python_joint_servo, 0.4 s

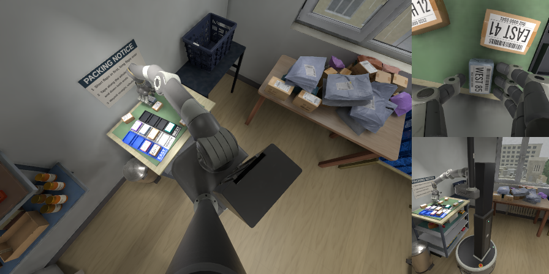R joints 11 93 38 33 -64 69 -122, 821 -3 47, 6 0 -100, -41 91 -3, 59, tips 0 -42 176, 30 40 178, 0 40 178, -30 40 178. Torso joints 919. Base. Camera -17 120 985, 27 -24 -93, -66 -75 0
arm.servo_j([0.187, 1.615, 0.670, 0.570, -1.122, 1.211, -2.124])
arm.gripper.move(0.059)
arm.move_thumb(0.000, -0.042, 0.176)
arm.move_index(0.030, 0.040, 0.178)
arm.move_middle(0.000, 0.040, 0.178)
arm.move_ring(-0.030, 0.040, 0.178)
torso.move(0.919)
base.move(0.000, 0.000, 0.000)

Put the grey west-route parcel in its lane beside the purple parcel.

arm.servo_j([0.178, 1.637, 0.668, 0.542, -1.119, 1.206, -2.131])
arm.move_middle(0.000, 0.039, 0.178)
